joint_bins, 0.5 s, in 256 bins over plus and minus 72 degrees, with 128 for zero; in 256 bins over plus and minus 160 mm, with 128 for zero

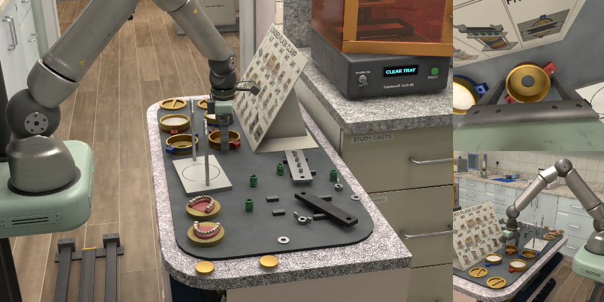R joints -14 38 17 105 -16 39 48, 496 229 28, 0 0 -100, -14 -99 0, 105. Torso joints 481. Base. Camera 283 -1300 741, 13 89 -44, 99 -15 -3

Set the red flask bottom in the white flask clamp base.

128 128 128 128 128 128 128 183 128 128 128 128
